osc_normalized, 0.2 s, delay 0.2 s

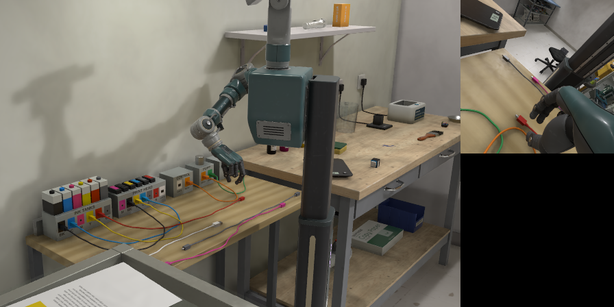R 237 -185 80, -6 -9 -99, -99 16 4, 20, tips 15 29 124, 24 64 125, 6 64 125, -10 40 66, -22 39 60. Base. Camera -288 1610 746, 28 -92 -29, -96 -29 2

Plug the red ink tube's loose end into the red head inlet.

[-0.021, -0.004, -0.018, -0.014, -0.004, -0.105, 0.59, 0.000, 0.000, 0.000, 0.000, 0.000, 0.000, 0.000, 0.000, 0.000, 0.000, 0.000, 0.000, 0.000, 0.000, 0.000, 0.000, 0.000, 0.000]
